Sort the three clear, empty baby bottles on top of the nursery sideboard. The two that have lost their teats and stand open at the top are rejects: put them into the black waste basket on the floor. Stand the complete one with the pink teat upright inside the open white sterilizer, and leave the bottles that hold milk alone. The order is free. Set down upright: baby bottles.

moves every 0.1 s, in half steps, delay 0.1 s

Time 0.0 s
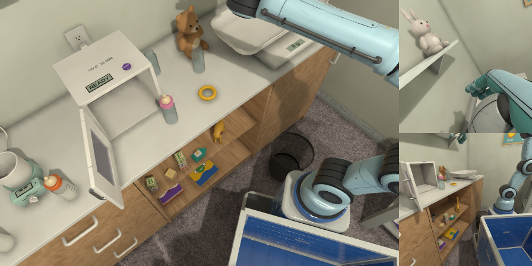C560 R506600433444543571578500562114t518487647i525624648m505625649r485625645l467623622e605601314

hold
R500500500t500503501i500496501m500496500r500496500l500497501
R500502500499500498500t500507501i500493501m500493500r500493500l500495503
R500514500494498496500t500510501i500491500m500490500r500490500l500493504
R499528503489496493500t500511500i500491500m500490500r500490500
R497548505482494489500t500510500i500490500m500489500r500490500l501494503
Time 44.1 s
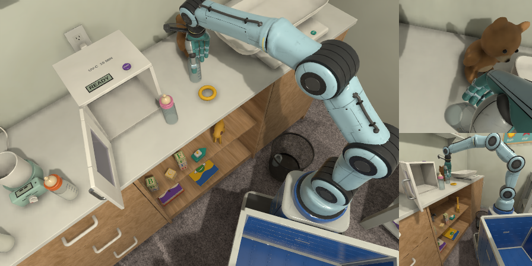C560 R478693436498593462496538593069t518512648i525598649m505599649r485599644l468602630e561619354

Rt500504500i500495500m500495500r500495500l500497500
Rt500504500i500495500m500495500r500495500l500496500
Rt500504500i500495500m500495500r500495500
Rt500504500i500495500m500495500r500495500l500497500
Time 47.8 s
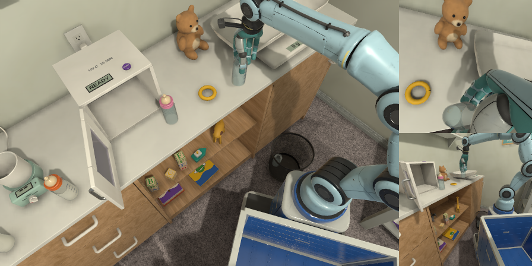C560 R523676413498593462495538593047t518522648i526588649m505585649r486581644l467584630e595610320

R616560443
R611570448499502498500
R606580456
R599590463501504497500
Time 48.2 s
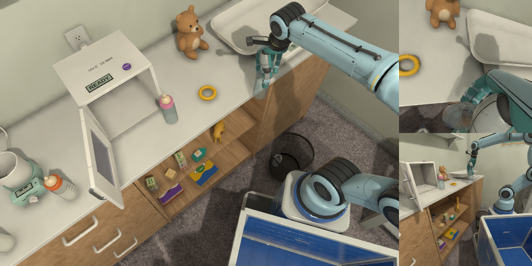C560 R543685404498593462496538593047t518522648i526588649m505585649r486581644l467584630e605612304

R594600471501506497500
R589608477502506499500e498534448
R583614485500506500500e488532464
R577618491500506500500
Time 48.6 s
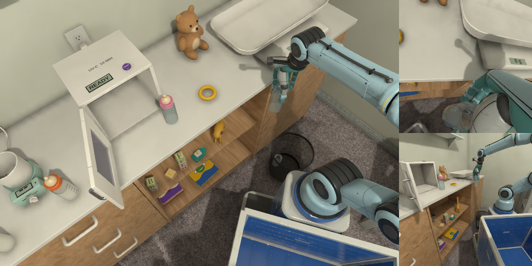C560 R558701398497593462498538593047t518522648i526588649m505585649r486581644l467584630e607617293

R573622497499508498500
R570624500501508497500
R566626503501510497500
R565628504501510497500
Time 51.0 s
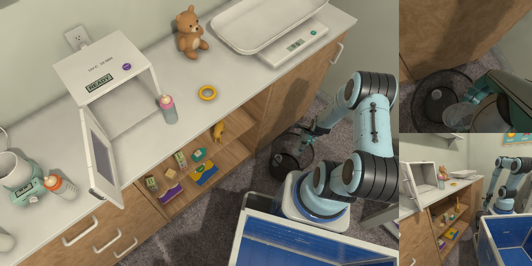C560 R610823406483592465531538587047t518522648i526588649m505585649r486581644l467584630e606656364

R503510501
hold
hold
hold
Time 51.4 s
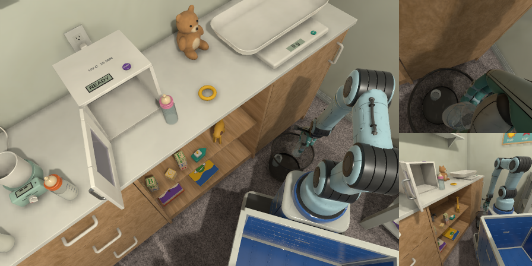C560 R610826406483593466532538587047t518522648i526588649m505585649r486581644l467584630e607658368

R500510500
R500524500t500510498i498493499m501496498e506518530
R501552502e514536561
R501576502e520556586
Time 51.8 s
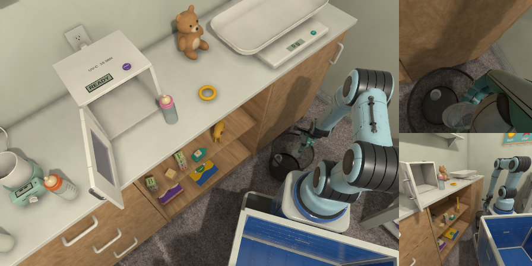C560 R610829406483593466532538587047t518522648i525588649m505586649r486581644l467584630e607659369

R501602502e521584588
R501618502
R501628502502500499500
R500632500
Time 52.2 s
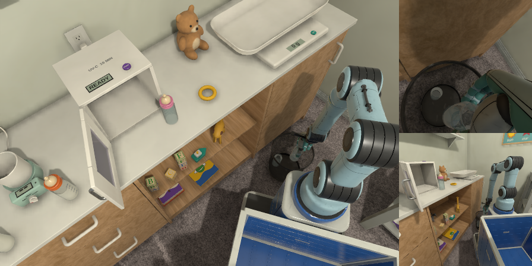C560 R611845407483592465532538587047t518522648i524588649m505586649r486581644l467584630e611671383

R500632500
R500632500
R499634498
R500632500
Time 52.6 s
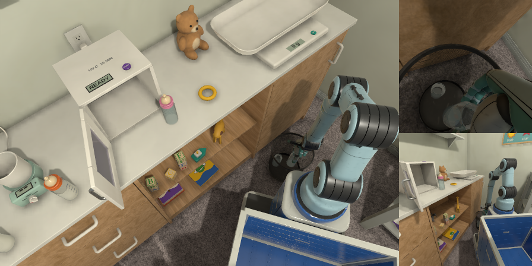C560 R611867407483592465532538587047t518522648i524588649m505586649r486581644l467584630e613692391

R500632500
R500628500
R500618500e504618526
R500602500e506604536
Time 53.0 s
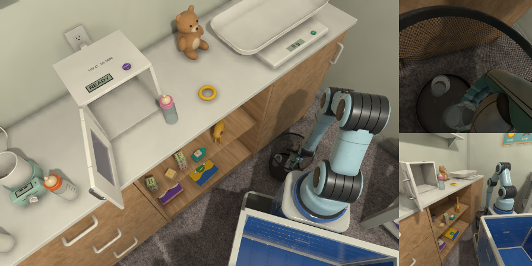C560 R611889407483592465532538587047t518522648i524588649m505586649r486581644l467584630e614713396

R500580500e507582540
R499562498e505562528
R500544500
R500532500
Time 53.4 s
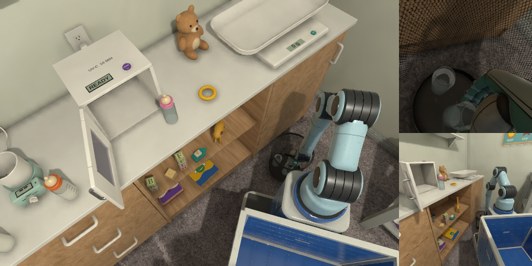C560 R611902407483593466532538587047t518522648i524588649m505586649r486581644l467584630e615728402

R501520502
R500512500
R499506498
hold
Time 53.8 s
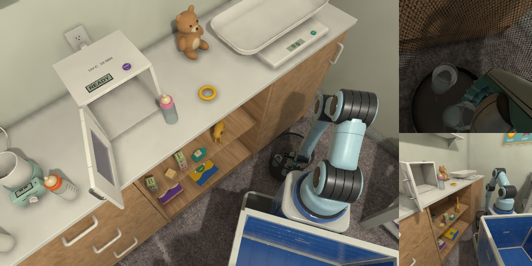C560 R611906407484593466532537587047t518522648i524588649m505586649r486581644l467584630e615733402

hold
R500500500
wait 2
Rt500505500i500496500m500498500
Rt500501500i500499500m500499500
Rt500499500i500501500m500501500r500501500l500501500
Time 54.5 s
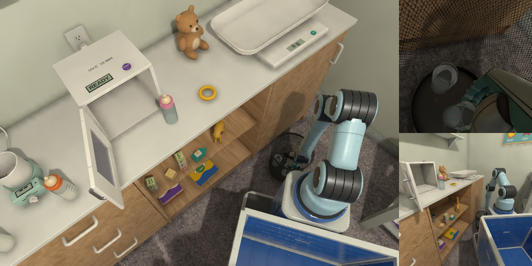C560 R611906407484593466532537587048t518522648i524588649m505586649r486581644l467584630e615733402

hold
Rt500499500i500501500m500501500r500502500l500502500
Rt500499500i500501500m500502500r500502500l500502500
Rt500495500i500505500m500505500r500506500l500506500
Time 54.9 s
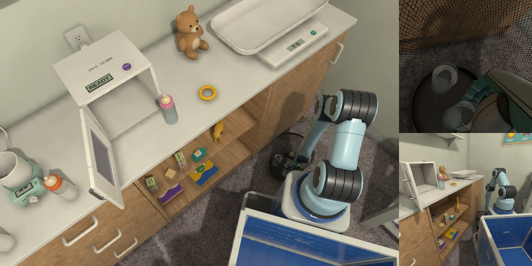C560 R611906407484593466532537587050t517520648i524590649m505587649r486583644l467585630e615733402

Rt500493500i500508500m500510500r500512500l500511500
Rt500493500i500507500m500509500r500514500l501512500
Rm500506500
Ri501502500r500505500l500506500
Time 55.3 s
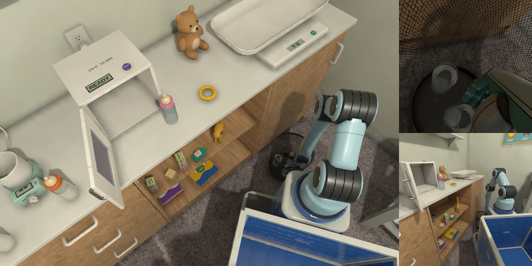C560 R611906407484593466532537587066t517513648i524597649m505597649r485596644l468597630e615733402

Rt501500500m500501500
R500498500
R500492500
R499482498
R499468498
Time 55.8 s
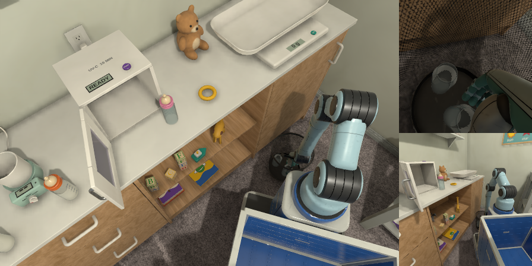C560 R611906407484593466532537587068t518513648i525599649m505598649r485599644l467602630e615733402

R500450500
R500430500
R501410502
R500394500
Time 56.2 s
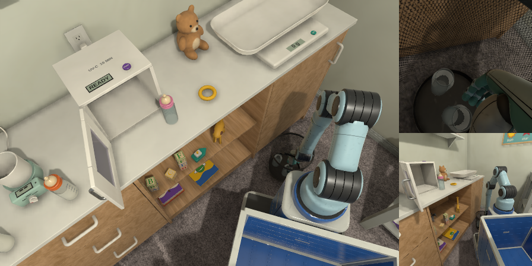C560 R611897407484593467532537587068t518513648i525599649m505598649r485599644l467602630e615726402

R500384500
R499376498
R500370500
R500368500
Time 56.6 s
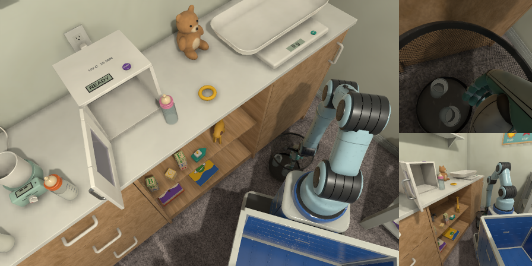C560 R611878407484593467532536587068t518513648i525599649m505598649r485599644l467602630e615708400

R500368500
R500368500
R500374500
R500384500
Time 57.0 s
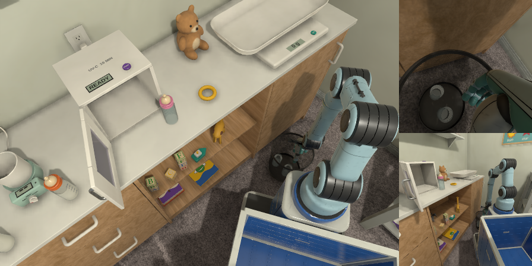C560 R611856407484593467532536587068t518513648i525599649m505598649r485599644l467602630e614686395

R499406498
R500430500
R499456498
hold
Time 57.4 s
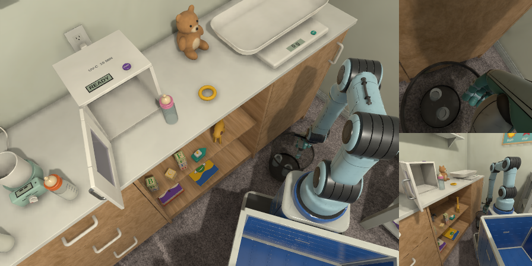C560 R611841407484593467532537587068t518513648i525599649m505598649r485599644l467602630e612669389

hold
hold
hold
R500496500t500497500i500503500m500503500r500504500l500503500
R498490501t500494500i500506500m500506500r500506500
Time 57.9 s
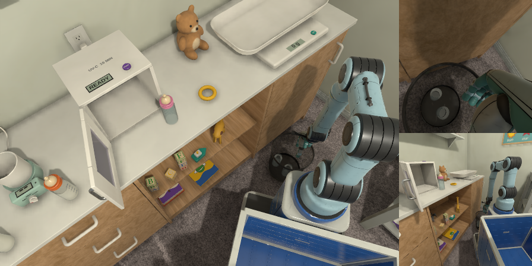C560 R611839406484593466532537587068t518513648i525599649m505599649r485599644l467602630e612667388

R493472498499502498500
R488450496501502496500r500503500l500503499
R479420492499504492500
R466398488501504489500
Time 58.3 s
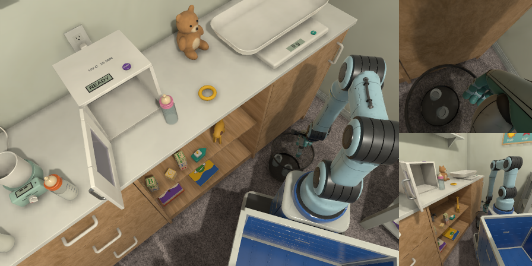C560 R609834406485593467533537587079t518507648i525604649m505604649r485605644l467606630e610663386

R452384482502502487500
R441378475504500486500
R434378471506498485500
R428380467508496485500
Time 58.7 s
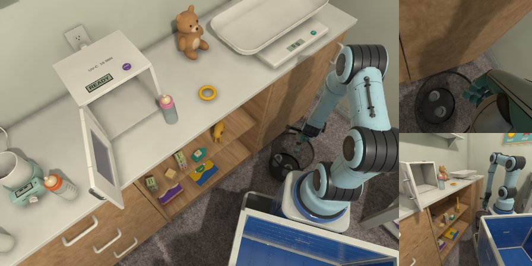C560 R602815403492595469537532587080t518507648i525604649m505604649r485605645l467608629e600646381

R424382466510494484500
R420384463512494485500
R420384461516492486500
R417386460519490487500
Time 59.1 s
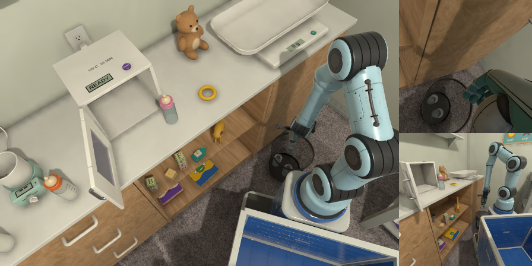C560 R590796398501597476538522590080t518507648i525604649m505604649r485605645l467608629e587627371

R417388458524488490500e466420360
R417390458527486493500e500434336
R418390456531486498500e539450319
R418390456532484502500e572462324
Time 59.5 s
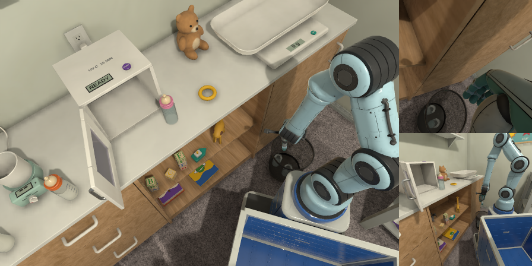C560 R577777393509599491532506594080t518507648i525604649m505604649r485605645l467608629e579613349

R418390456532484508500e601476340
R418392456534484512500e629494360
R418396458533484516500e641506390
R423400458532484519500e635510425
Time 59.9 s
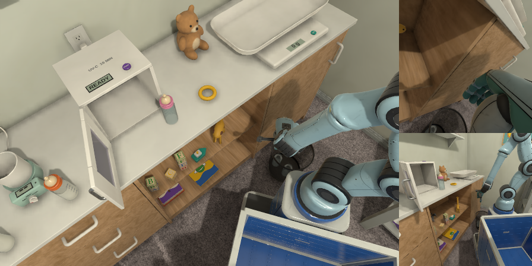C560 R563759386505599511524488596080t518507648i525604649m505604649r485605645l467608629e593608322

R424400460529486524500e627508458
R422398461528486528500e632522477
R418396462527488535500e641544493
R416396463523490539500e642564508
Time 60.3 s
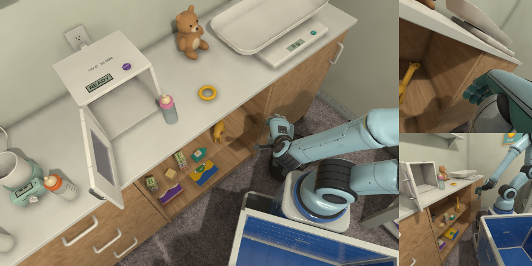C560 R550742381491595529519473594080t518507648i525604649m505604649r485605645l467608629e614610313

R415396465520494542500e615560523
R415398465516496541500e576544534
R412400470512498542500
R411402473508502544500
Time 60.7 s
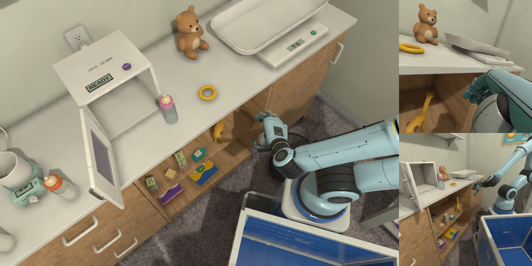C560 R535725375469587539523467591080t518507648i525604649m505604649r485605645l467608629e634619315

R406404477504506543500e485490526
R403406480499508542500e468484519
R398410485495510542500
R395414489494510540500
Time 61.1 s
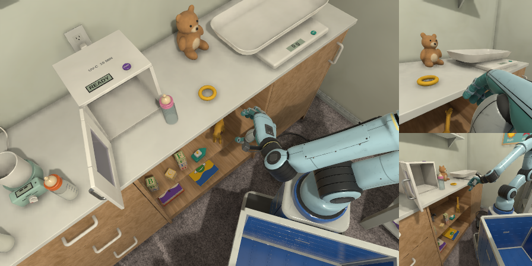C560 R519709372451576542534472590080t518507648i525604649m505604649r485605645l467608629e633619320

R391418494494512538500
R387424497493514536500
R383432503492514534500
R378440507492514532500
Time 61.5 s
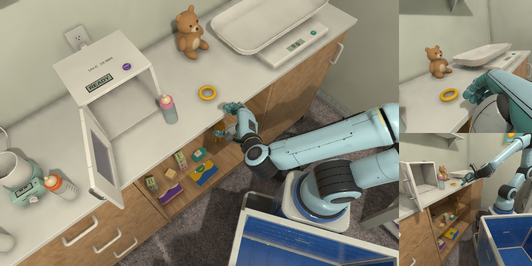C560 R500695371439566544545484588080t518507648i525604649m505604649r485605645l467608629e622615321

R375452510493514530500
R376464514494514527500
R391478515497514522500
R410488515497510518500
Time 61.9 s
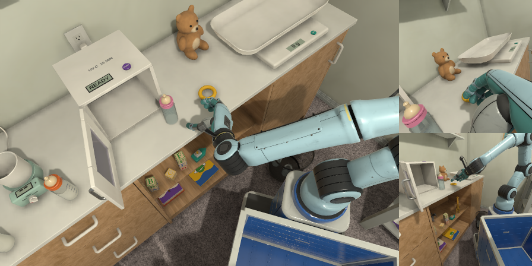C560 R480686373433558547555496584080t518507648i525604649m505604649r485605645l467608629e604612320

R438496510500506513500e439510499
R464498506
R484500503501502504500
hold
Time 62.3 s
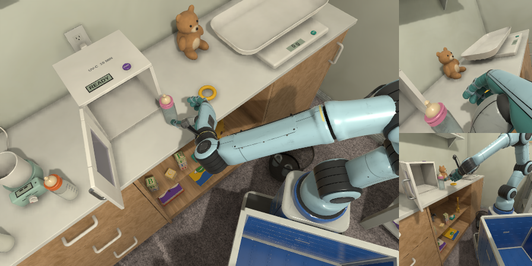C560 R469685375431553549558500581080t518507648i525604649m505604649r485605645l467608629e592613320

hold
hold
R495504504
R488510508
R474520517
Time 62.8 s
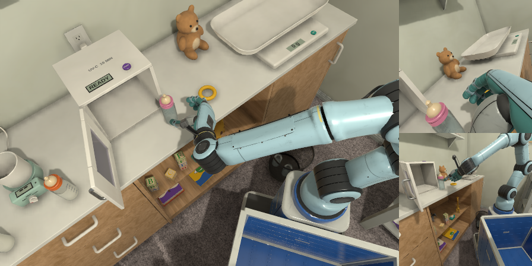C560 R469686375431553550558500581080t518507648i525604649m505604649r485605645l467608629e591613320

R462528525t500502500i500499500m500498500r500498500l500498501
R450534533t500504500m500499500
R446534539t500508500i500497500m500498500r500495500l500495500
R447528537t500503500i500498500m500497500r500497500l500497500
